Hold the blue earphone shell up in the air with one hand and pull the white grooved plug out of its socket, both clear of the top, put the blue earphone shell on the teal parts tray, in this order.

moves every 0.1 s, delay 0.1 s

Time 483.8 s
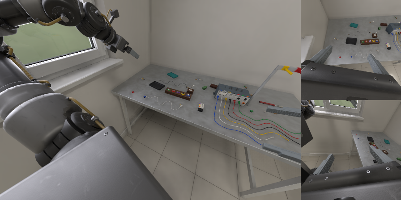C541 R584561294426530561551465579110e643575200 L474538391541562567574520436110e390504319

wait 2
L500503500499500500500
L499508501498501499500
L499514502497502498500
L499520503496502497500
L501525502494503497500
L504531501493504497500
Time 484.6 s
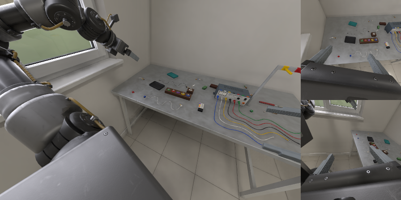C541 R584561294426530561551465579110e643575200 L473544392545563563573515434110e387511323

L508536500492506496500e494536520
L513542498491508495500e496543524
L520546496490510495500e501546528
L528548492490512496500e506547531
L537549486490514496500e513549534
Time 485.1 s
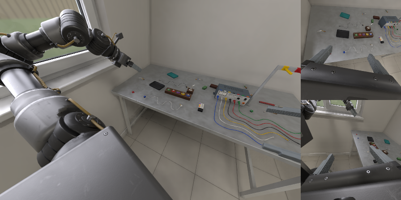C541 R584561294426530561551465579110e643575200 L479563391556568547565500424110e387531335

L546547480490516496500e519550536
L554547473490519497500e529549539
L561544466491523497500e536547540
Re500501500 L566541458493525498500e544543539
L569535451495527499500e551536538
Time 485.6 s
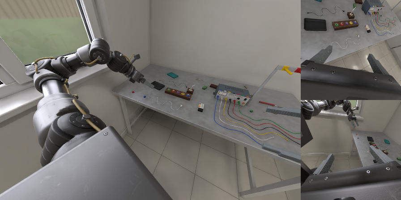C541 R584561294426530561551465579110e643575200 L504585380570569516538483409110e400554353

L571528443498530500500e561527538
L568524437499531501500e568521535
L562520433501532502500e571513530
L556518429504533503500e577504526
L548516429507533504500e578495520
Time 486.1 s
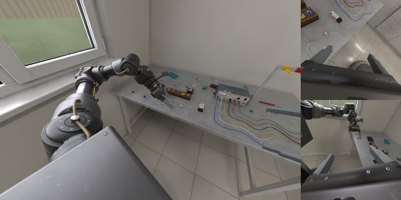C541 R584561294426530561551465579110e643575200 L536598351568571479489481402110e433563369

L539515431509533505500e579486514
L529515435511533506500e577479507
L520516441513532506500e574473501
L513516448514530507500e571467496
L507517457516528508500e569463489
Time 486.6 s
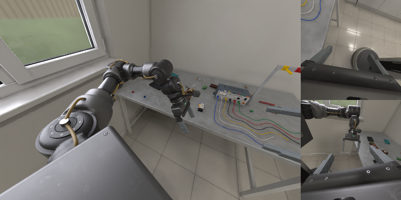C541 R584561294426530561551465579110e643575200 L552606320544581462441494420110e470553373

L501517467517526508500e562461484
L497517475517525508500e556461480
L494515484517522508500e550463477
L493513492517520508500e545465475
L492512498516517508500e539467474
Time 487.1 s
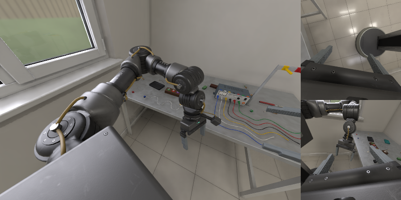C541 R584561294426530561551465579110e643575200 L552614307517595473414502450110e497535364

L492509502515515507500e532470475
L493507505514512506500e527473476
L493505506512510505500e522478478
L494504507510508504500e517482482
L496502506507506504500e512487487
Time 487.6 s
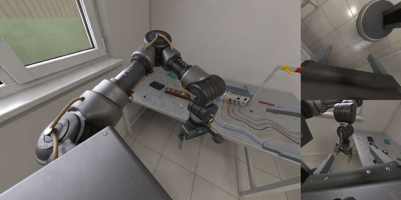C541 R584561294426530561551465579110e643575200 L549618309503600494404501470110e509523353

L498501505505504503500e509490490
L499500502503502501500
L499500501
hold
hold
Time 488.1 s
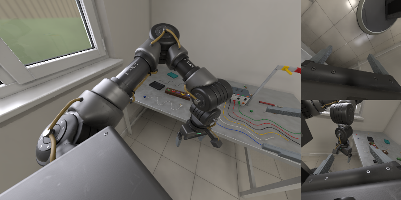C541 R584561294426530561551465579110e643575200 L548619310500600500403500476110e511521351

hold
hold
B503500504
B510500513
B520500524
L501501503 B528501535
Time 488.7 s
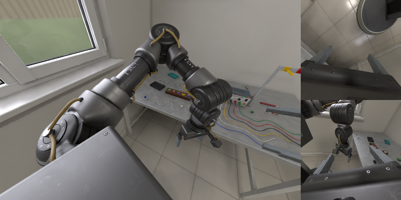C541 R584561294426530561551465579110e645575203 L548618311501600500403501476110e511521353

B537502546
R500501503 B544502555
L499500501 B551503561
R499500502 L499500501 B557504569
B562504576
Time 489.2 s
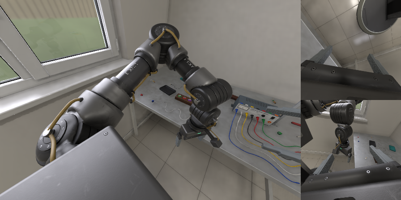C541 R583561294426530561551465579110e646575207 L548619311500600500403500476110e510521354

B565505579
B565505581
B567505582
L498499500500499500500 B567505581
B565505580
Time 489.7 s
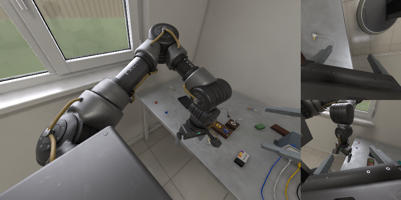C541 R583561294426530561551465579110e646575207 L548619311500600500403500475110e509521354

B562505577
L499500500 B558504570
B552504563
B547503557
B539502547
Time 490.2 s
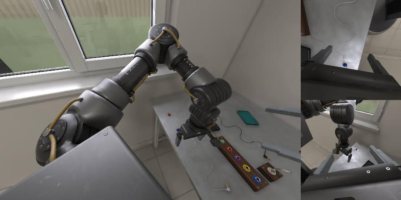C541 R583561294426530560551466579110e645575204 L547619310500600500403500475110e510521353

L500500499500501500500 B531502536
R499499497 B522501528
B513501516
R500499496
hold
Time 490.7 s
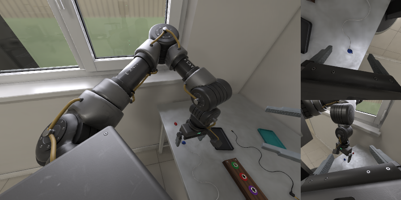C541 R583561294426530560551466579110e643575199 L548619310500600499403500475110e511521350

R500499498 L500499498
hold
hold
hold
hold
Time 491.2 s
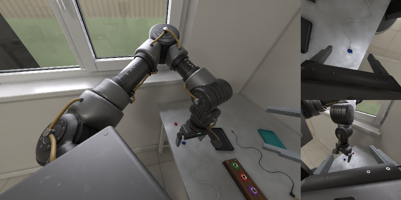C541 R584561294426530561551465579110e643575200 L548619310500600500403500475110e511521350

hold
L501513501500499500460
L502525502500498500460
L501532502500498500460
L501529502500499500460
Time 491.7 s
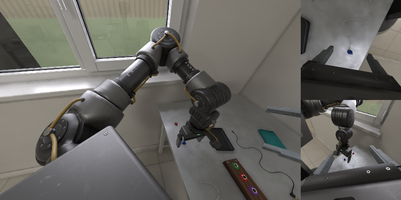C541 R584561294426530561551465579110e643575200 L548625311500600500403500474089e514527351

L500523501500499500460
L500517500500500500460
L500509500500500500463
L500504500
L500501500500500500476
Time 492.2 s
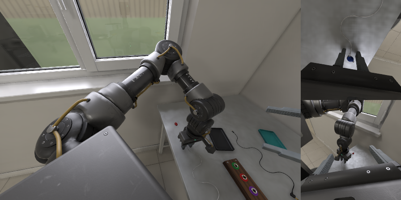C541 R584561294426530561551465579110e643575200 L549633311500600500404500473017e516533352

hold
hold
hold
hold
hold
R500500500500500500488 L500496500500496501500
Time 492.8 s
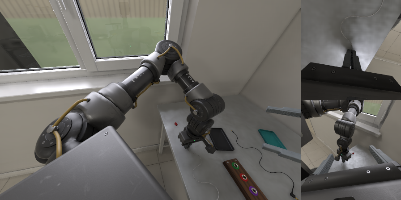C541 R584561294426530561551465579110e643575200 L549633311500600500404500473004e516533352

R500501500500500500477 L501490499499492503500
R499502499500500499500 L502482499498487505500
R498503498500500498472 L502478500497484507500
R497504497501500498500 L502478500497482507500
R497506496501500497489 L502481500497481508500
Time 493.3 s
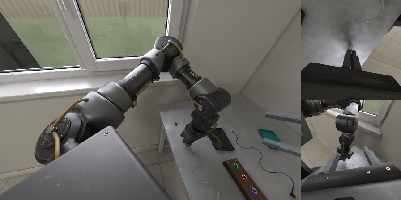C541 R583562293427531561550464579075e643575199 L549626311492600496412491454004e515528351

R496508496501500496500 L503485499497481508500
R496510495501501495488 L503488499497480508500e501495497
R495512494501501495500 L503491499497481508500
R494513494501501494489 L503492499497481508500
R493514494501500494500 L503492499497481508500
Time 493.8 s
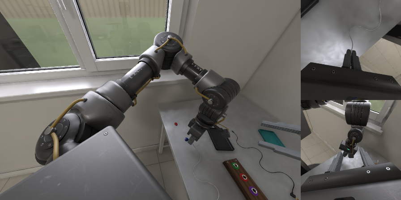C541 R581567291430535562548459577041e643576197 L551620311482597486433478429004e515527350

R492515494502500493491 L503493499497481508500
R492517494502500492500 L503493499497481508500
R491517495502501491500 L504493498497481508500
R491518496502501490500 L504493499497480508500
R490518497502501490500 L504494499497480508500
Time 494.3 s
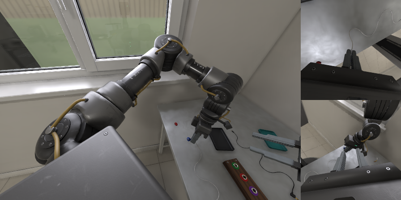C541 R577576288437543564542449575032e643577195 L553616310475593473466466413004e515529351

R489519498502501490500 L504494499497480508500e498503503
R489519499502501490500 L503494499497481508500e498497501
R489518501502501489500 L504494499497481508500e497498502
R488518502502501488500 L504494499497481507500e496503504
R488518504503501488500 L505494498496481507500e495508506
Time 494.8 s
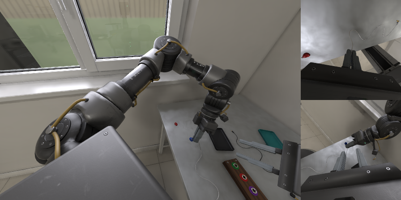C541 R572584288445551567534441573032e642578200 L554614310474588461496459409004e514530352

R488517507503501489500 L505494499496480508500
R489516508502501489500 L505494498496480508500
R489514509502501489500 L505494499497481508500
R489514510502501489500 L505494499497481508500
R488513512502501490500e495492526 L505494499497481508500
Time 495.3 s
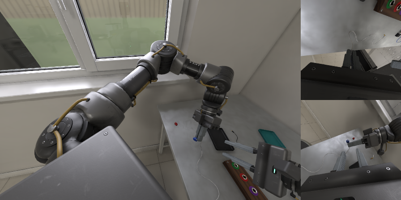C541 R566592292457557570522431569032e640578210 L557610309478582447534456417004e512534355

R489511513502501490500e496487526 L505494499497480508500
R490510513502501491500e495487525 L505494499497481508500
R491509512502501491500e495490525 L505494499497481507500
R492507512502501492500e495490523 L505494499497483507500
R494506510501501494500e495489519 L505495500497485506500
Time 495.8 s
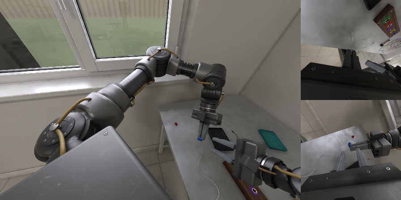C541 R562596298466560573514427567032e637573222 L559608308485577438561458433004e507540359

R495504509501500495500e496489514 L505496500498487505500
R496503506501500496500 L504497500498489504500
R497502504 L502497499499492503500
L501498499499495502500
hold
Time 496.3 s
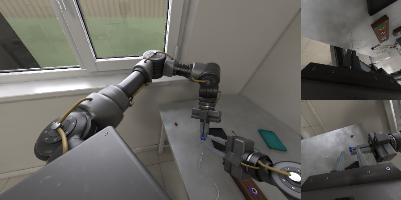C541 R560598301469561573510425566032e636571227 L561606308491575434573460445004e504543361

hold
hold
hold
R497505507498501500496
R495510513497501501494
R494512515496501501500
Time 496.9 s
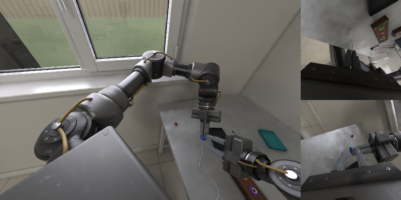C541 R559600303470562572511427567026e634572230 L561606308491575434574461445004e504543362

R496509511497501501500
R497505506
R499502502
hold
hold
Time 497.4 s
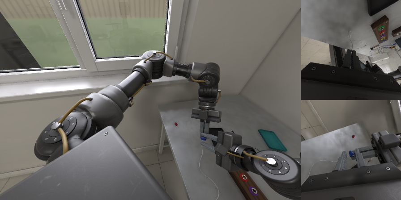C541 R558602306470564571512429569026e632573232 L561606308491575434574461445004e504543362

R500500500500500500474
hold
hold
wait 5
L501501501
L503503502
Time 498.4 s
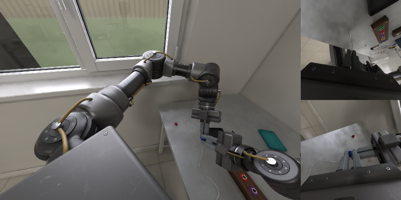C541 R558602306470563571512429569013e632573232 L561607308491575434574461445004e504543361

L505504504
L506505505
L507505505
L507506505
L505505504
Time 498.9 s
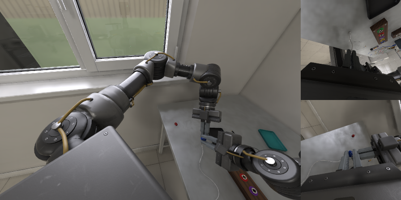C541 R558603306470564571512429569013e632573232 L563608310491574434574460445004e507544360

L505505504
L505504504
L506505504
L507506504
L507506505
